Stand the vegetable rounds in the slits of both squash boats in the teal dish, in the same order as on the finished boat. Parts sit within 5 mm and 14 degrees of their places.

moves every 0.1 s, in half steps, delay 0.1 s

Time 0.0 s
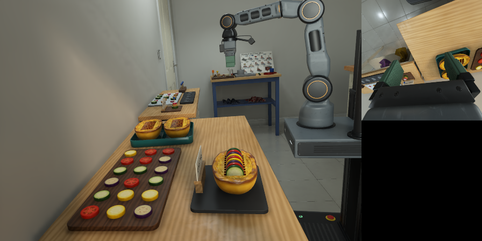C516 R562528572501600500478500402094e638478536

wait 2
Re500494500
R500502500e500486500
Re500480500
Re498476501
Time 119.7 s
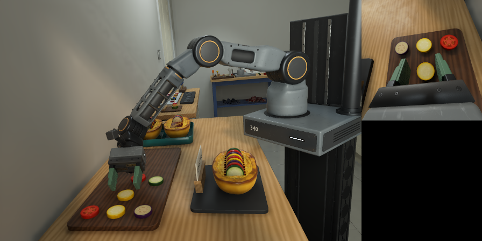C516 R456586407495554416400500506058e521505465

hold
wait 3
R499514503
R496526506500500500497
R497526503
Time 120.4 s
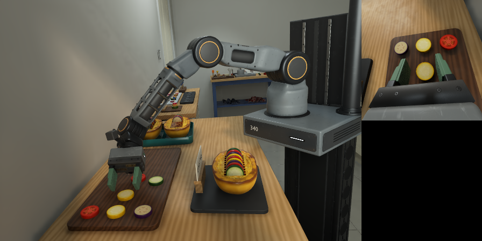C516 R455587407495554416400500506058e521506465

R498518501
R500510500
R500504500500500500497
hold
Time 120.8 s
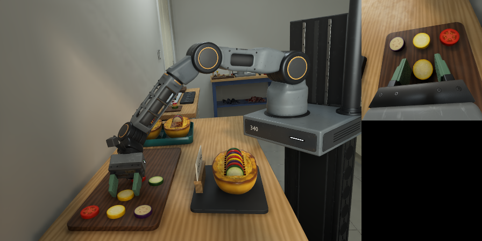C516 R455592408495554416400500506055e520510465

R502500499500500500497
hold
R500500500500500500497
hold
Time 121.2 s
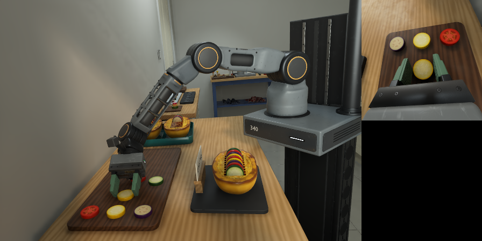C516 R455592408495554416400500506049e520510465

R500500500500500500497
hold
R500498500502500499500
R501488502508500499500
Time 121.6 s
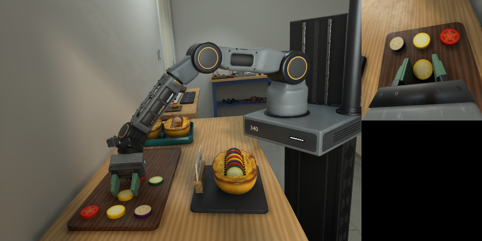C516 R455592408495554416400500506045e520510465

R503474508515500499500
R508456529523500499497
R514444554529500499508
R523444581533500497500
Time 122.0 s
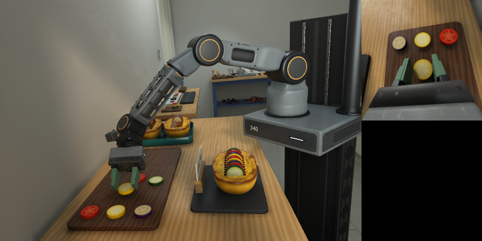C516 R456586411495563423400500506044e522502465

R528452600533500497508
R531462612533500497500
R533472618535500497500
R533478618535500497500
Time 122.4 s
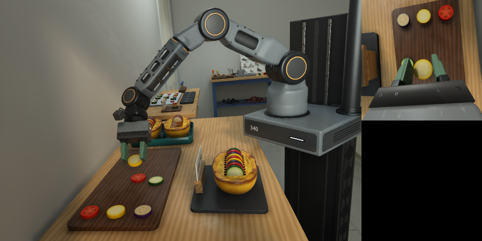C516 R461576432496580440400499506044e529484472

R532482620535500497500
R533488622535498497500
R535492621535498497500
R535494621533500497500
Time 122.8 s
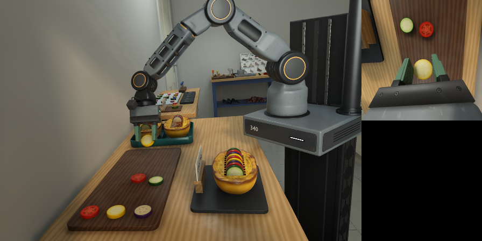C516 R469572458497593462400500506044e536473480

R535494623533500497500
R533496624535500497500
R533500624535500497500
R535504621535500497500
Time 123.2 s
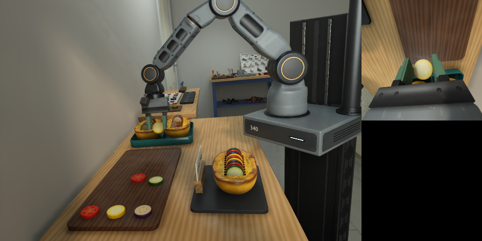C516 R476570484499599486400500506044e542467487

R536504625535500497500
R534506626535500499500
R533510624535500499500
R533512616535500497500
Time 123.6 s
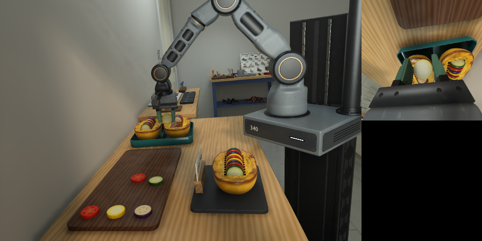C516 R484571511500599511400500506044e545465493

R529514604533500497500
R524518585531500498500
R518520566527500497500
R512518542516500499500
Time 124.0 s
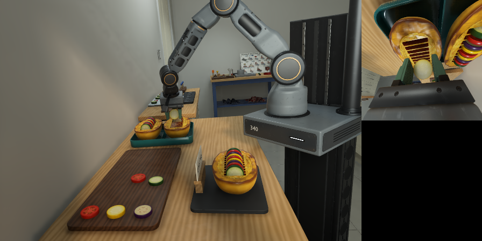C516 R490574532502595532400500506044e545466499

R508514523
R503508509
R501504502502502499500
hold
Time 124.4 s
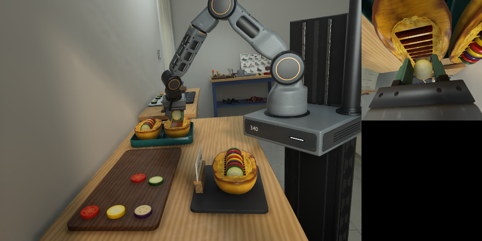C516 R492577540502591542400500506044e544468501

R499500498500500500500
hold
hold
hold
R499498504498500501500
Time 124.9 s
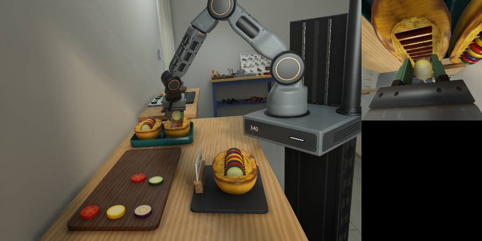C516 R492577540503591542400500506044e543469501

R501500508494500500500
R500506506
R501512502
R500516500
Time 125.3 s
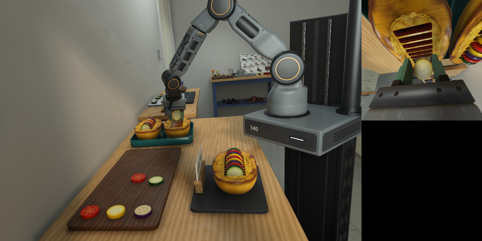C516 R492578541503592539400500506044e543469502

R500516500498500501500
R500512500485500501500
R501506497471500501500
R501504497465500503500
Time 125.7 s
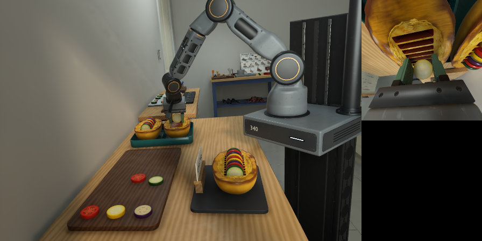C516 R492581540503594535400500506044e542470503

R499506498465500503500
R499506496465500501500
R499508496466498501510
R499508498479498501508
